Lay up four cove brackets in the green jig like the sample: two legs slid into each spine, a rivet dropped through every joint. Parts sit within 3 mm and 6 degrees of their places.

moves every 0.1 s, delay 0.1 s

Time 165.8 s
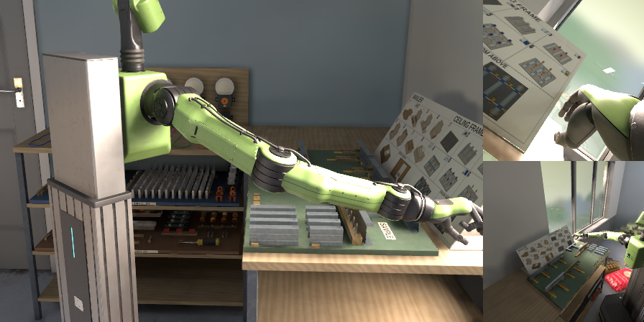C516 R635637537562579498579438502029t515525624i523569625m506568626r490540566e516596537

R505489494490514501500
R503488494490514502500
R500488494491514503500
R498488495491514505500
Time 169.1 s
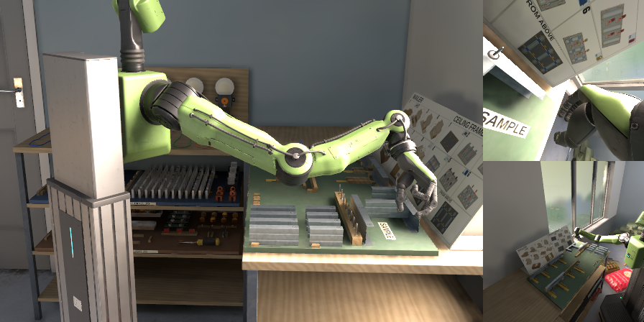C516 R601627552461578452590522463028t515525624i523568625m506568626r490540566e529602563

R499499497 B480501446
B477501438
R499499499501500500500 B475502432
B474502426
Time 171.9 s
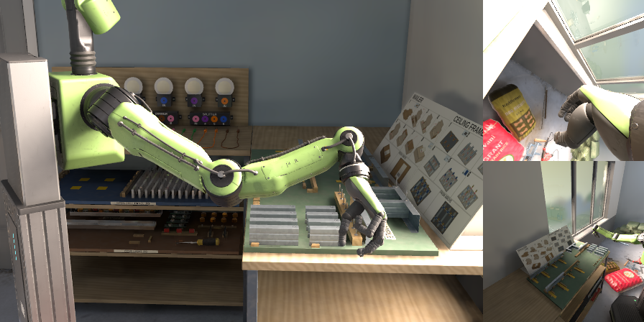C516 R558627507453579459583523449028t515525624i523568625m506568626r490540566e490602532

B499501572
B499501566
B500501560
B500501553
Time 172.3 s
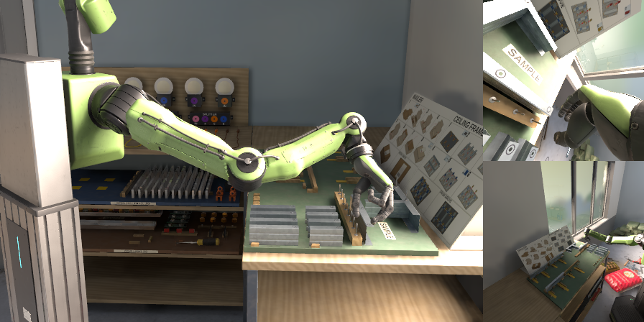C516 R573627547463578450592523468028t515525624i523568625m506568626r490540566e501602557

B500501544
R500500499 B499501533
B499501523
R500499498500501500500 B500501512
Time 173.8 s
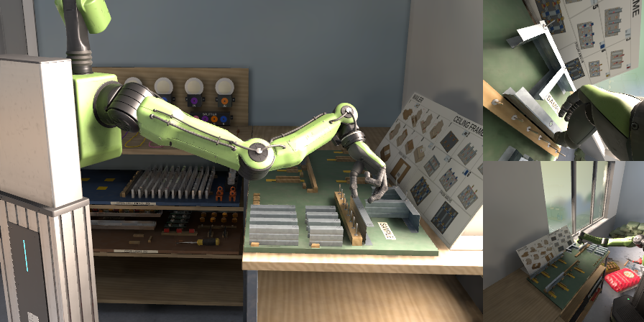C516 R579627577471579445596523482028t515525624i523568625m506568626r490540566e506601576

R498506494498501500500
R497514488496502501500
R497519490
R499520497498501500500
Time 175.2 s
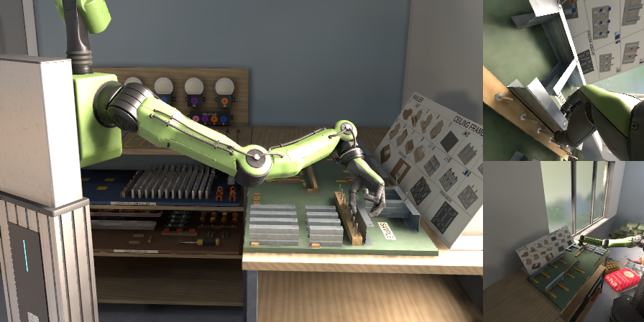C516 R577637574469576442595522479022t515528624i523565625m506565626r490540566e504606574

R498502501t500504500i500495500m500494500
R498502500499500500500t500504500i500495500m500494500
R498502500t500504500i500495500m500494500
R498502500t500505500i500495500m500494500
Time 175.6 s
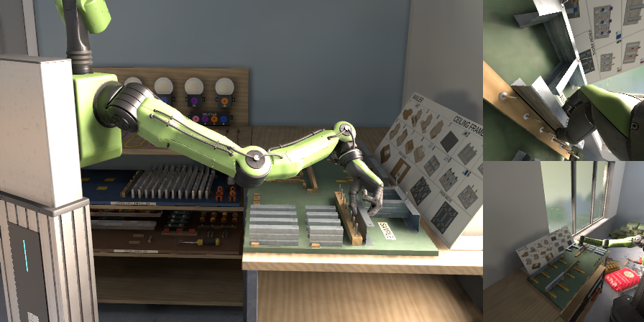C516 R577638574469575442595522479011t515533624i523559625m506558626r490540566e504606574

R498501501t500505500i500495500m500495500
R498501501t500505500i500495500
Rt500502500m500499499
Rt501509497i499496498m500495497r500500499
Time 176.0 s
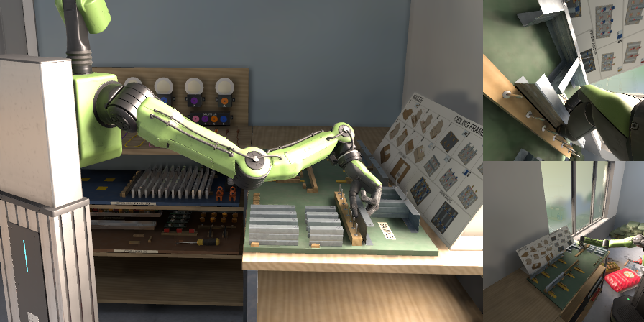C516 R576639574469575441595522478001t515537625i524553626m506552626r490540566e503607573

Rt502519492i498493496m499490494r500500497
Rt503525489i497490495m499487493
Rr500500497
Ri498489496r500500497
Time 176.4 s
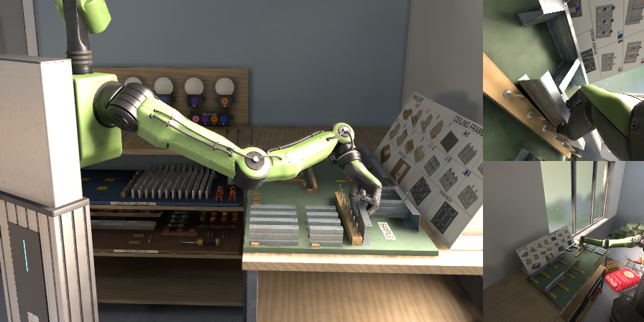C516 R576639574469575441595522478000t515540624i523552625m505551625r490540564e503607573

Rr500500497
Rr500500497
hold
Rr500501497
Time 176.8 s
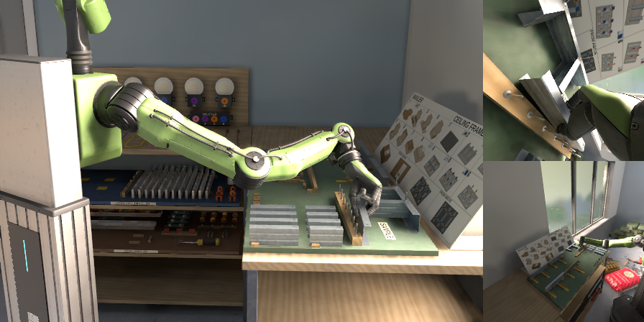C516 R576639574469575442595522478000t515539624i523551625m505551625r490540559e503607574

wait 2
Ri497490495r500501499
hold
R499499499500500501500
Rr499501499
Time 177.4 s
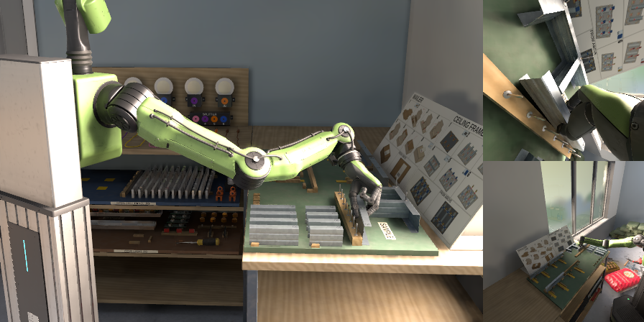C516 R576639574469575442595522478000t515539624i523551625m505551625r490542557e503607573

hold
hold
R500495500
R500489500
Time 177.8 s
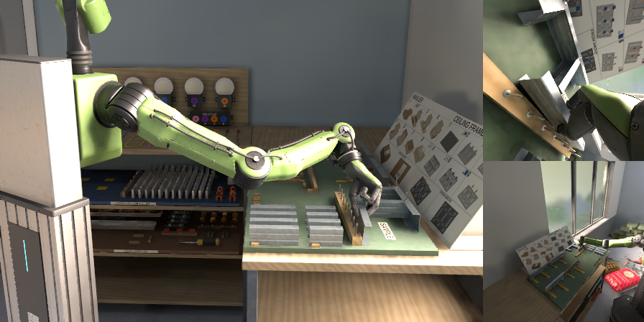C516 R576639574469575441595523478000t514540624i522551625m505551625r489543556e504607574

R499484500
R499479500500500499500
R499470500
R499465499500500499500
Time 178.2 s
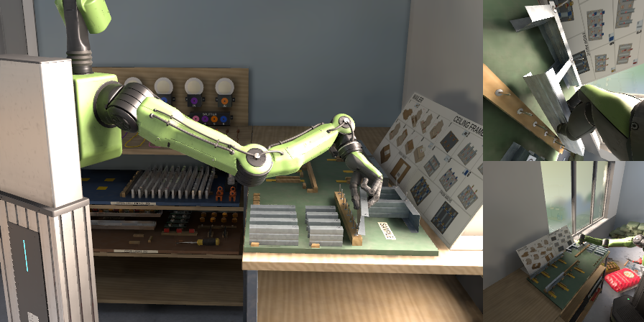C516 R576633574469575441595522479000t515540624i522551625m505550625r489543556e504605573

R498470499500500498500
R499478500
R499488500500500500500e502496499
hold
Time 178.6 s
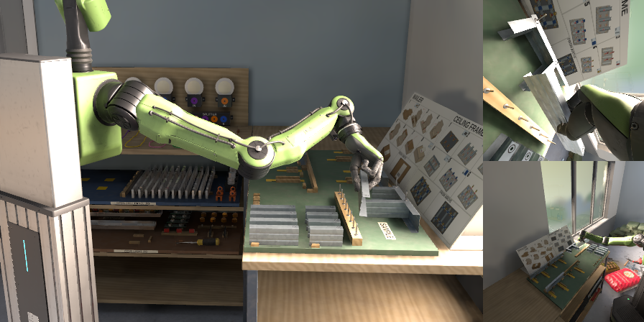C516 R576619574471576442596520479000t515540624i522552625m505550625r489543556e506599572

R499501500500500500500
hold
hold
hold
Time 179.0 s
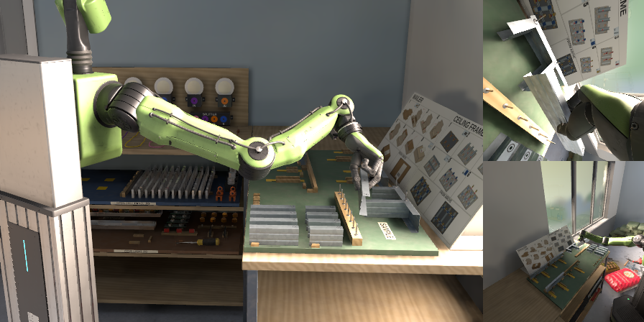C516 R576619573471576442596520479000t515540624i522552625m505550625r489543556e506600572

hold
R500495500t502523489m500489494
R500489500501500499500
R499483500501500498500
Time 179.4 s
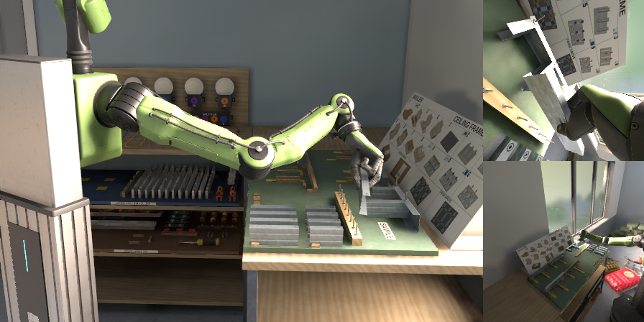C516 R576618574471576442596520479000t515540624i522552625m506550625r489543556e506600572

R499480501500499497500
R504481504499495493500
R510485509499492489500
R513492513498490486500
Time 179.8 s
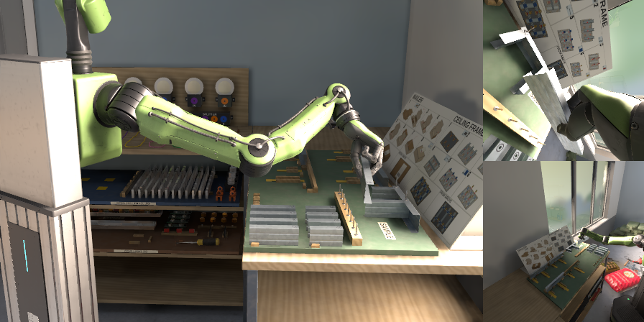C516 R577611575481578441598512484000t515540623i522551625m507550625r489543556e507598571

R513497516498488486500
R512498518498487486500
R511498520498486486500
R509498522499486487500
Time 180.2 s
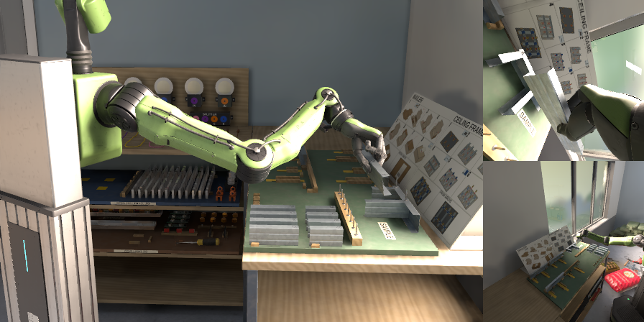C516 R583609581505578437600494499000t515540623i522551625m507550625r489543556e505600567

R508497523500486488500
R506497524500485488500
R504497525500485489500
R503497526500484490500
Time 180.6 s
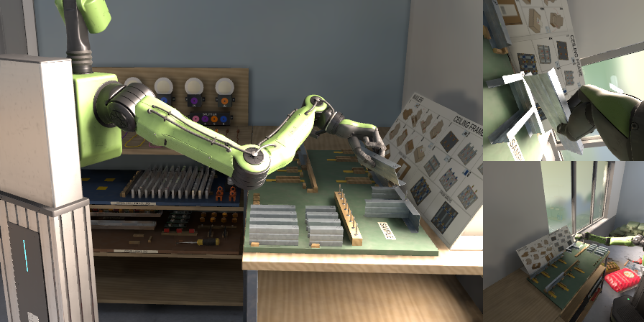C516 R588608592536573441593473524000t515540623i522551625m507550625r489543556e503603562

R503497526501484490500
R502497526501484490500
R500496525501483491500
R499496524501483491500
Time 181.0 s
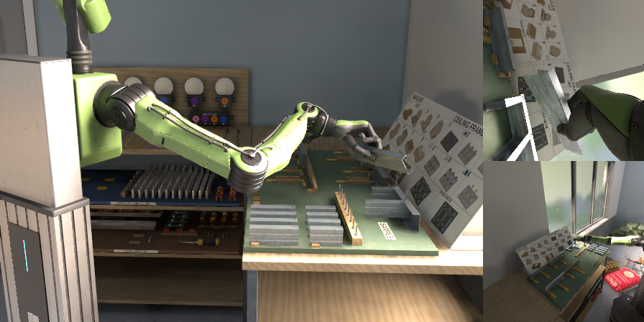C516 R590606601556567451582462542000t515540623i522551625m507550625r489543556e501603557

R500496524500483492500i499491496
R500496523500483493500
R500496521500482493500
R499496519499482493500
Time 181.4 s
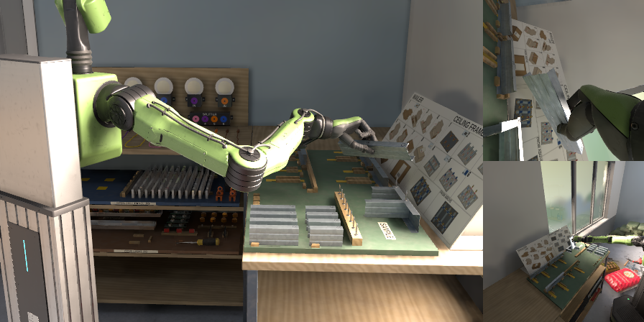C516 R591604614576558470561452563000t515540623i524551625m507550625r489543556e500600552

R500495517498482494500
R501495514498482495500
R502496512497483495500
R503495509496483496500
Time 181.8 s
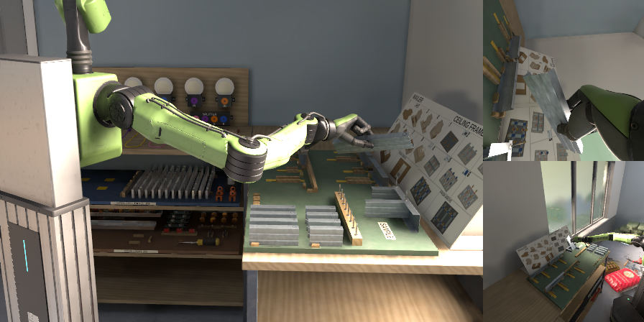C516 R592602621586550491538450578000t515540623i524551625m507551625r489543556e500593546

R504495506495484496500
R504496503495485497500
R504496500494485497500
R505496498493486497500
